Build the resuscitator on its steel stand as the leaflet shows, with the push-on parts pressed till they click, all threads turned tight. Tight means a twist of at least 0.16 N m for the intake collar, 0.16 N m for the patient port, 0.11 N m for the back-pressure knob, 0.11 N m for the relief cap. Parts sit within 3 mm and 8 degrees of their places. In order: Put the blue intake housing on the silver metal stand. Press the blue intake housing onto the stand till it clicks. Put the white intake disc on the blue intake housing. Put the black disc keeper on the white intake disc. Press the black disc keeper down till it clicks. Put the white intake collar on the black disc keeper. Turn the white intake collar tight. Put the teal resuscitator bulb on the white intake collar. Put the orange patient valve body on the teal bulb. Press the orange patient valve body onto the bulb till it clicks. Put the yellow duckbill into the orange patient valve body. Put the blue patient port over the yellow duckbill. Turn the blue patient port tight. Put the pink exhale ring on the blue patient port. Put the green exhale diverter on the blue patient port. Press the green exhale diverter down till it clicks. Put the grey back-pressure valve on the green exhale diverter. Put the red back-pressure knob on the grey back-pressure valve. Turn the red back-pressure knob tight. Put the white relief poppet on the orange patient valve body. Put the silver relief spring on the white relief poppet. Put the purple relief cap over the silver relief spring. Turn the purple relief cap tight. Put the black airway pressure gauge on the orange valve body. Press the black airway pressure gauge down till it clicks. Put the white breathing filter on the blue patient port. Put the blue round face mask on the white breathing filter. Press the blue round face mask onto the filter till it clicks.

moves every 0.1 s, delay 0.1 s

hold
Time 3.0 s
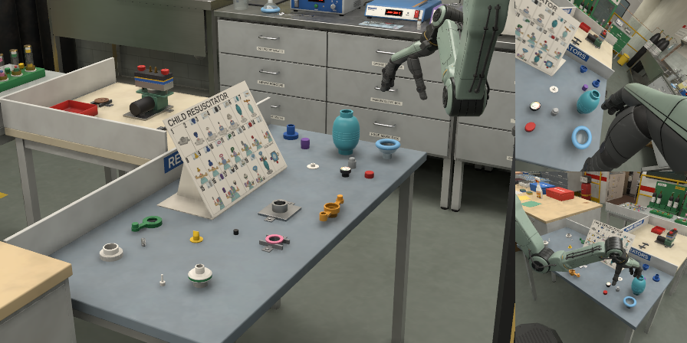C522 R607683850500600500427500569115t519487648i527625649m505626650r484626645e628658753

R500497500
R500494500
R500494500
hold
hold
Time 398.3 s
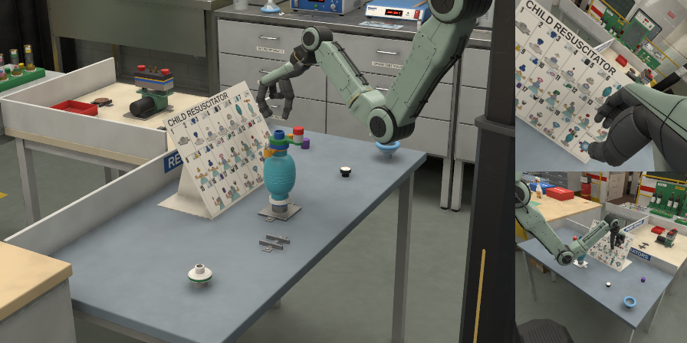C522 R510694835500600499413501549037t519528649i531584650m508585650r487548580e583677764

R515522547501504500500
R516522546501503500500
R517523546501503501500
R517524545502503501500
R518524544502503500500
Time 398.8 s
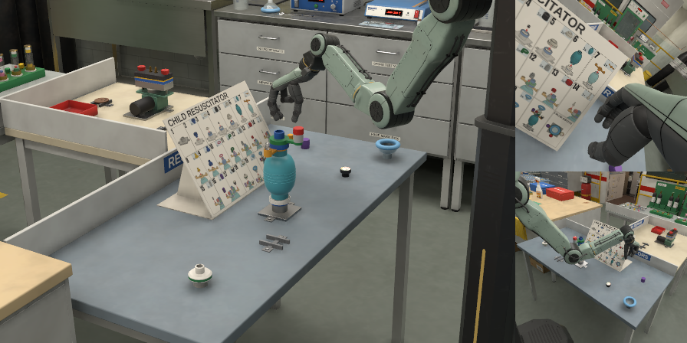C522 R520707863500600499416501555037t519528649i531584650m508585650r487548580e586670778

R520524543501503500500
R521524542501502500500
R521524538501502500500
R519523532
R513521522
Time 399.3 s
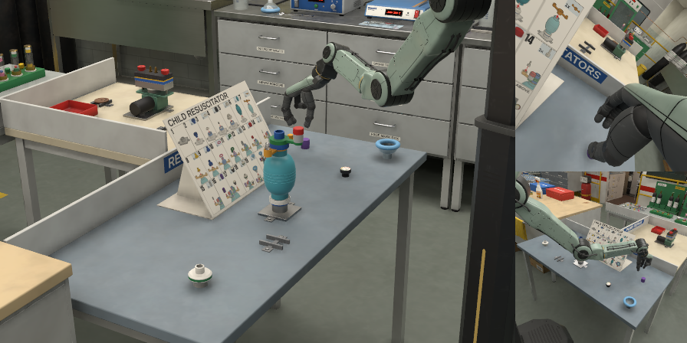C522 R531720886500600498419501558037t519528649i531584650m508585650r487548580e588658794

R508519512
R503512504
hold
R499500499
hold
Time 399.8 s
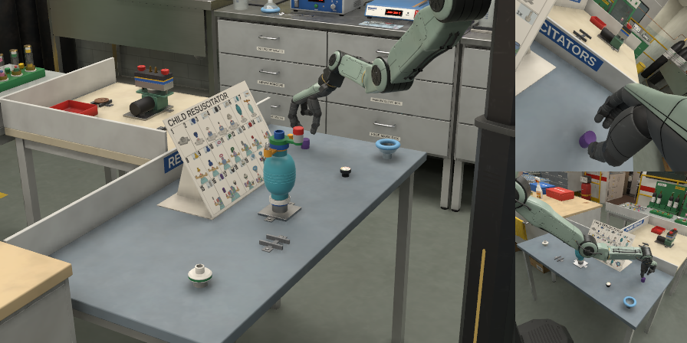C522 R535726891500600499419500558037t519528649i531584650m508585650r487548580e589654797

R500502500
R500507501
R500512501
R500514500
R500514500
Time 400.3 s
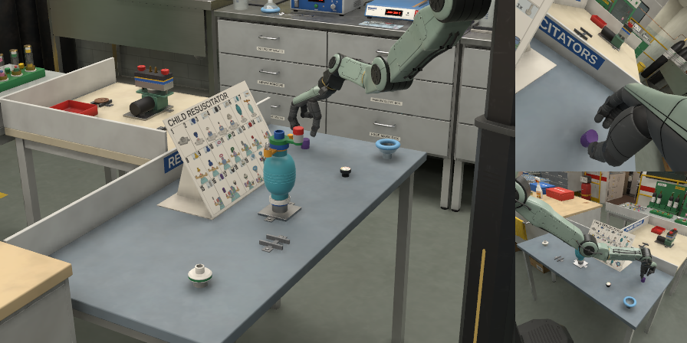C522 R535730891500600499419500558037t519528649i531584650m508585650r487548580e588653798

R500513499
R500511499
R500507500
R500504501
R500503500
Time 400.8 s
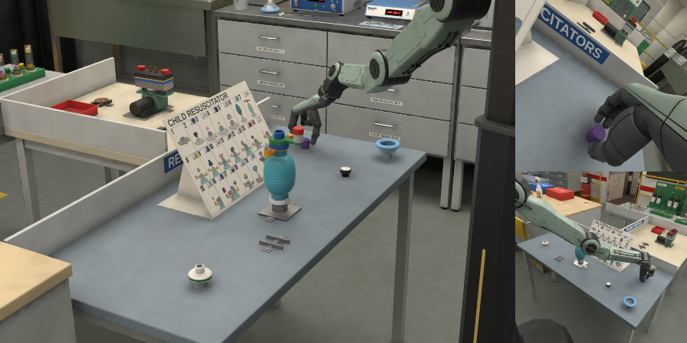C522 R535736891500600500419500558037t519528649i531584650m508585650r487548580e588650800

hold
hold
Rt500504500i500497500m500497500
Rt500507500i500494500m500494500
Ri500494500
Rt500506500i500494500m500494500
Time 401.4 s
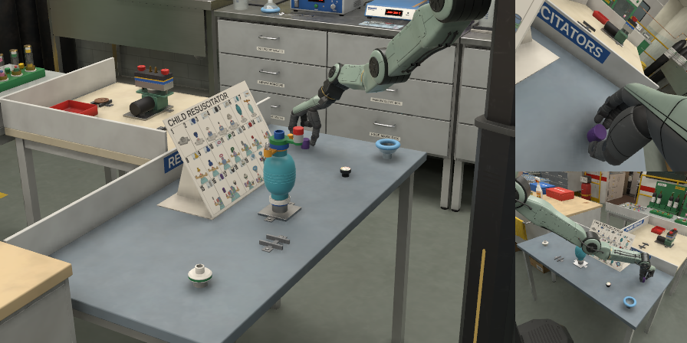C522 R535737891500600500419500558032t519531649i531582650m508582650r487548580e587650801

Rt500505500i500494500m500494500
Rt500504500i500494500m500494500
Rt500500499i500499499m500494499
Rt501505499i499497499m500498499
Rt501512497i499495498m500497498r500500497
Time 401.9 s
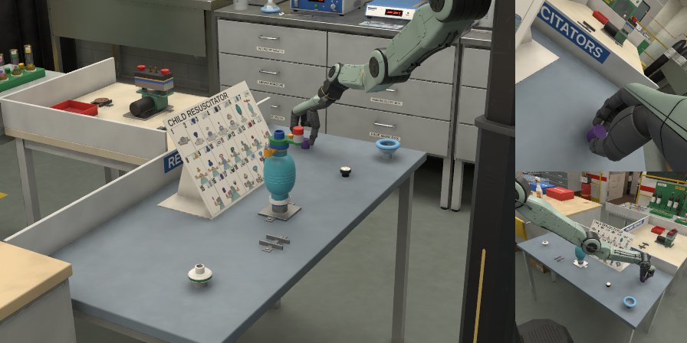C522 R535737891500600500419500558021t519534649i531575651m508575651r487548580e587650801

Rt501514497i499494499m500497498r500500496
Rm500496498
Ri499493498m500494498r500500496
Rt501512497
Ri499492498r500500497
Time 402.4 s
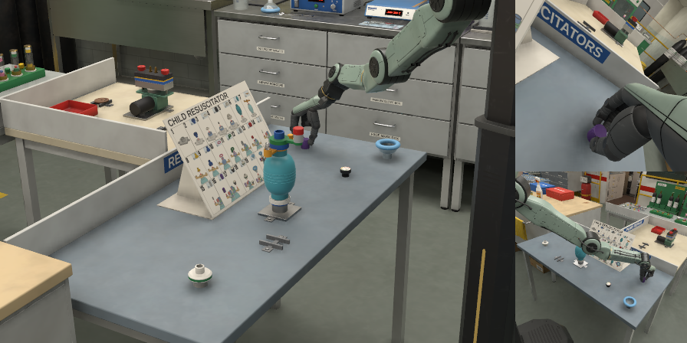C522 R535737891500600500419500558019t519537649i531576651m508575650r487548575e587650801

Ri499493498r500501497
R500499500t501513496r500501497
R500496500t501514496m500494497r500501497e500498498
R500490500i499492498r500501497e500491498
R500482500e500486498
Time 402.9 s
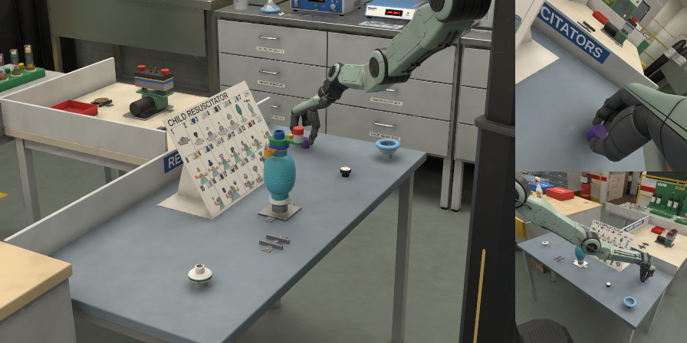C522 R535736891500600500419500558019t519537649i531575650m508575650r487550571e587650801

R500476499t501514496r500501498e501486496
R500477499r499502499e501485496
R500481500t501515496e500482499
R500482500e500482500
R500483500e500481500
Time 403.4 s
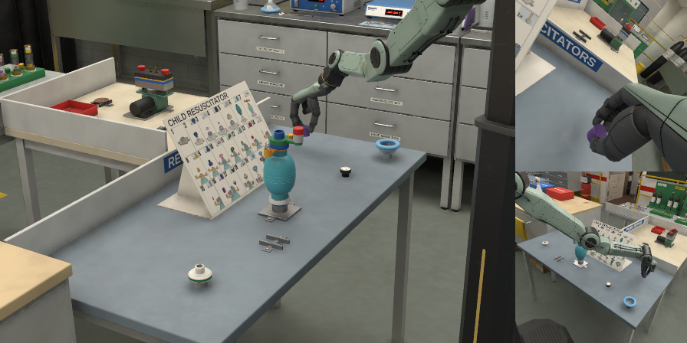C522 R535725891500600500419500558019t519537649i532575650m508575650r486552568e588642800

R500483500m500493497e500481500
R500481500i498491497e500482499
R500481500e500482499
R500482500t502516495e500481500
R500483500e500481500
